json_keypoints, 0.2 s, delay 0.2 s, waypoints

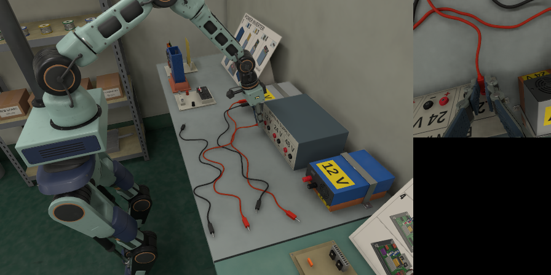R 670 70 61, 26 0 -97, 0 100 0, 12. Base. Camera 267 -780 731, 16 76 -63, 96 -25 -7
{"arm": {"points": [638.9, 70.1, 177.1, 669.7, 54.5, 61.0, 669.8, 86.2, 61.1]}, "base": [0.0, 0.0, 0.000]}

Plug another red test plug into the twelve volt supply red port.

{"arm": {"points": [636.9, 69.9, 177.2, 667.2, 49.0, 61.1, 667.4, 91.0, 61.2]}, "base": [0.2, 0.0, 0.000]}
